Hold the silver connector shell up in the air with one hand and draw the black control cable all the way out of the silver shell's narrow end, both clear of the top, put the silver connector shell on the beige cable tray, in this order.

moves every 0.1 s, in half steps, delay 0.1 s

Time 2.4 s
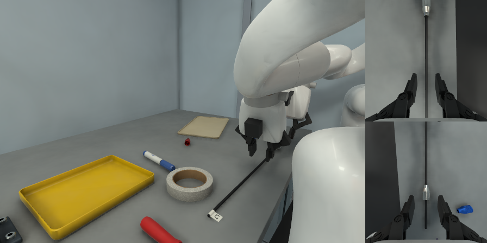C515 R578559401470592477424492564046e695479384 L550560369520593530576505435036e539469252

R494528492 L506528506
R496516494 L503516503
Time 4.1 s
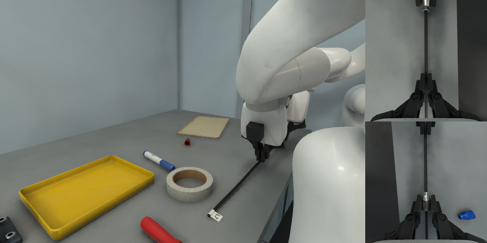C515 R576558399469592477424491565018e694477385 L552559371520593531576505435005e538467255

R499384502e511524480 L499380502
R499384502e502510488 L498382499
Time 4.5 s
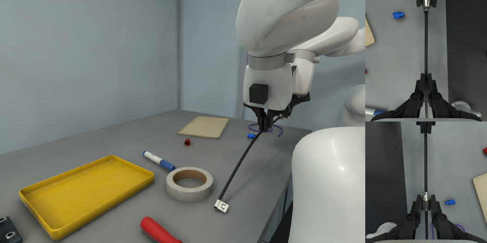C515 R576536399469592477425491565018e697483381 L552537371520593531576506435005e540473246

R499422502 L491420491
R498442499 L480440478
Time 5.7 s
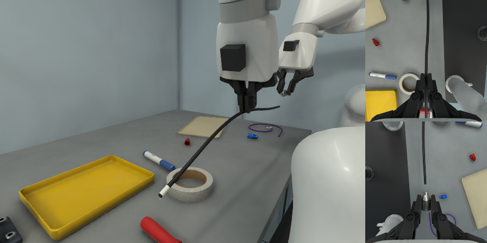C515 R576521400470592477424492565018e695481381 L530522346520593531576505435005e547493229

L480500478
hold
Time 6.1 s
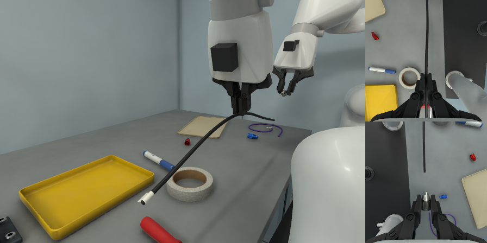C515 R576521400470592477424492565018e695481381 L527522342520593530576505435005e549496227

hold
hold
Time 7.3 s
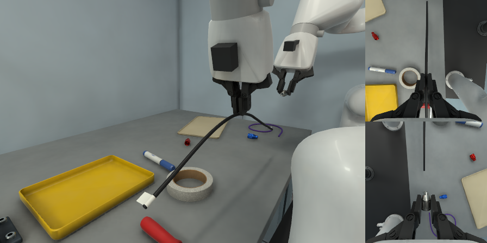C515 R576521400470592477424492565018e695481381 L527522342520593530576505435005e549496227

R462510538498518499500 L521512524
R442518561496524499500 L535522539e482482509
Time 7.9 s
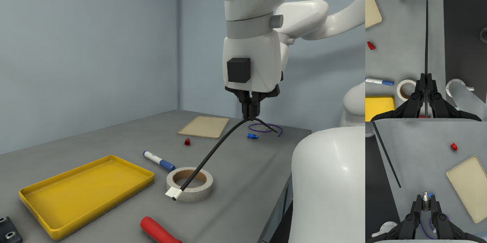C515 R560525416467593481440495580018e680470383 L536528353519594529576505435005e545490231

R420534583499530502500 L543546548
R422540582500530500500 L540550545
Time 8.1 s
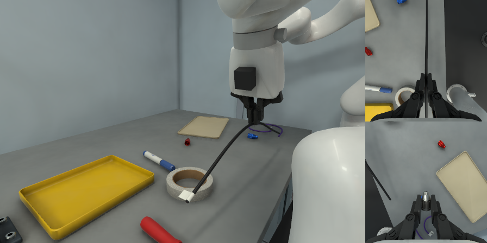C515 R552529425466592483448496585018e671465387 L541532358519594529576505435005e543486233

R423542580500528500500 L537556542
R425550578497528501500 L533560539
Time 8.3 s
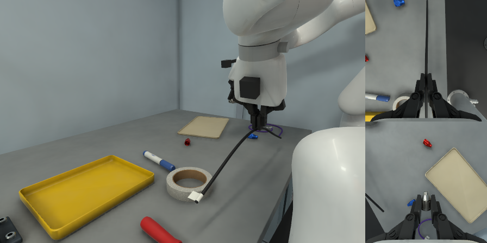C515 R544533433465593487457497590018e662461393 L545537363520594530576505435005e542481237

R427556575497528501500 L529564533
R432566570500528500500 L525570527
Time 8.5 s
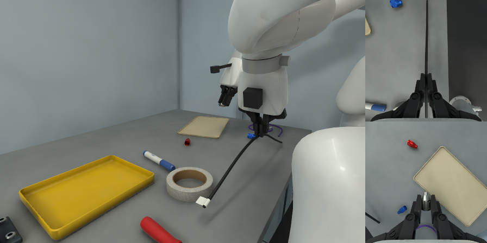C515 R537538440464593488465498594018e654458401 L548543366520594529576505435005e540477241

R438574566500530500500 L518572523
R451582551499530502500 L514570515
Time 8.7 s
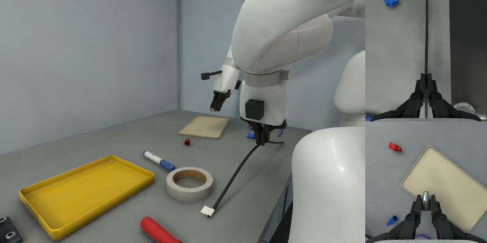C515 R530545447464593491474499597018e646456411 L550550369520594529576504435005e539473246

R463582536499528502500 L508564509
R479570518499522502500 L505552504
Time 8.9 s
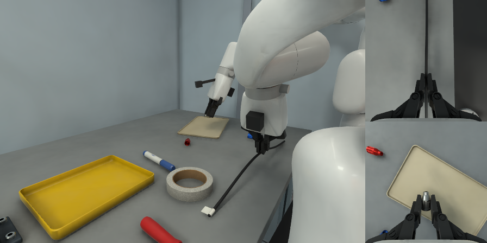C515 R526553453463593494484500599018e640457421 L551557371520593530576505435005e538469251

R487554506500518500500 L501540503
R497536501500512500500 L500526500
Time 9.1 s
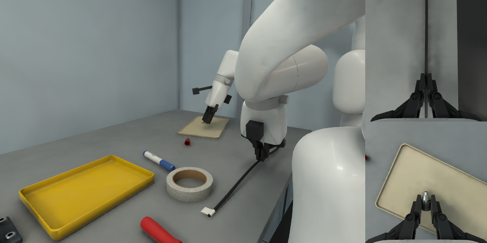C515 R524559454463593497491500600018e636459428 L552562371520593530576505435005e538467255

R500522500 L500516500
hold
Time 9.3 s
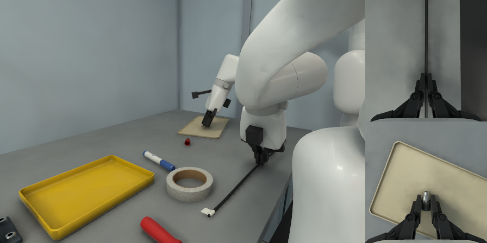C515 R523563454463593498495500600018e634459430 L552564371520593530576505435005e537465257

L500504500
hold
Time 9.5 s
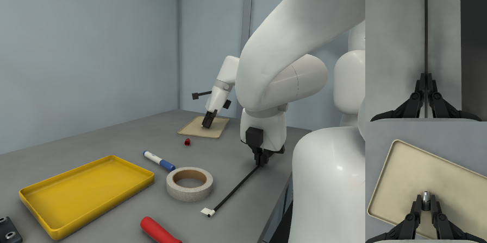C515 R524563454463593498495500600018e634460431 L552565371520593530576505435005e537465258

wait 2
R500500500500500500516 L500500500500500500517
hold
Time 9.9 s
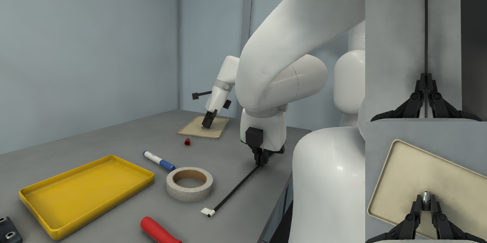C515 R524563454463593498495500600018e634460431 L552565371520593530576505435005e537465258

hold
hold
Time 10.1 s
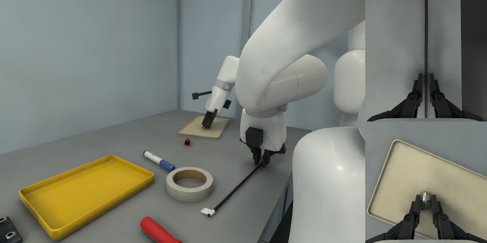C515 R524563454463593498495500600028e634460431 L552565371520593530576505435020e537465258

hold
hold
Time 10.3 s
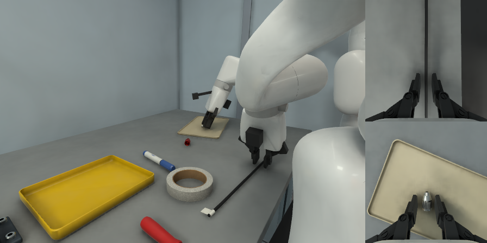C515 R524563454463593498495500600034e634460431 L552565371520593530576505435022e537465258

R500486500 L499484497
R504458501 L497458497
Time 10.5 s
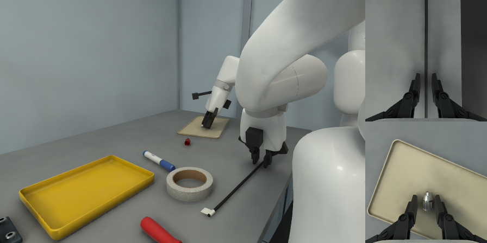C515 R524563454463593498495500600034e634460431 L552565371520593530576505435022e537465258

R508424501500500500526 L494424494502500501538
R516402501500500500500 L492404487
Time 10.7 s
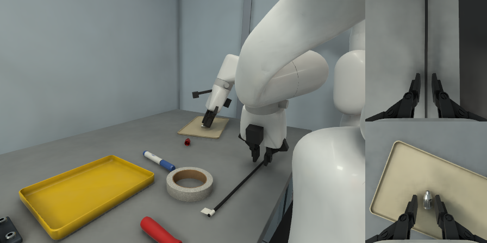C515 R524560454463593498495500600034e635459429 L552561371520593531576505435022e537467254

R523400499 L489396484
R521408501 L489410482
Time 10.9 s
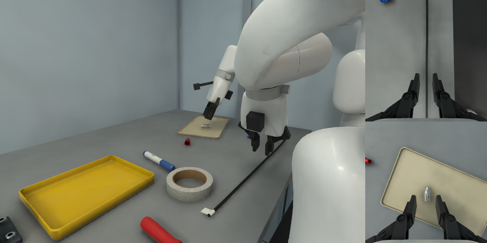C515 R525551454463593498495500600045e640457422 L551552369520593531576506435032e539472247

R517440499 L492438487
R508470501 L496470494
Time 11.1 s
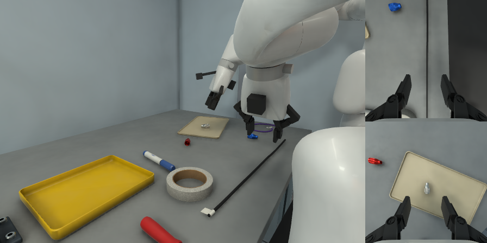C515 R528541454462593499495500600060e643456415 L550543368519593532576506435060e540476242

L498492499
hold
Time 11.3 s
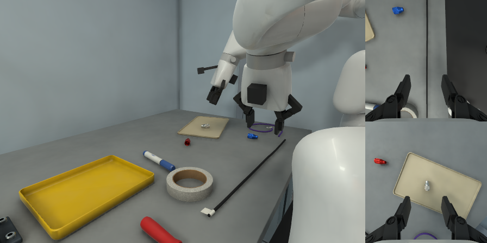C515 R529537454462593498495500600060e645456413 L549539367519593531576506435060e540477241

hold
hold
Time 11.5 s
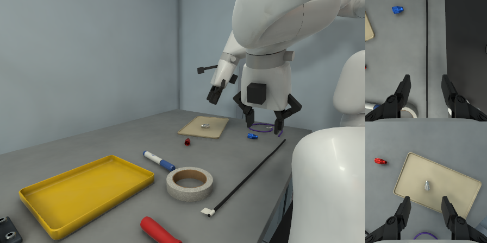C515 R529537454463593498495500600060e645456413 L549539367520593531576506435060e540477241

hold
hold
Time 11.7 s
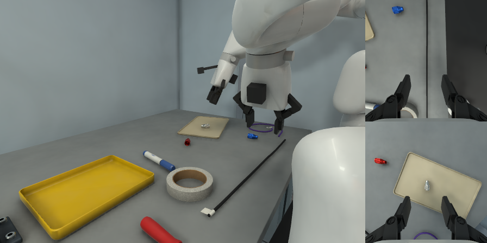C515 R529537454463593498495500600060e645456413 L549539367520593531576505435060e540477241

hold
hold
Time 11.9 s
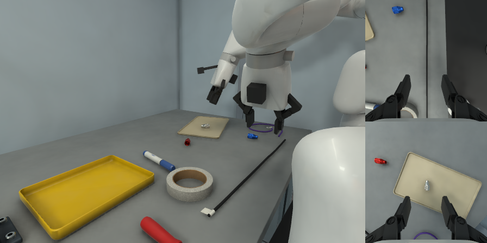C515 R529537454463593498495500600060e645456413 L549539367520593531576505435060e540477241

hold
hold
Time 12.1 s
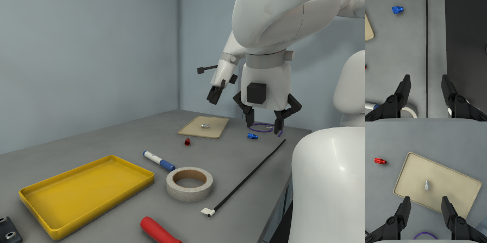C515 R529537454463593498495500600060e645456413 L549539367520593531576505435060e540477241

done
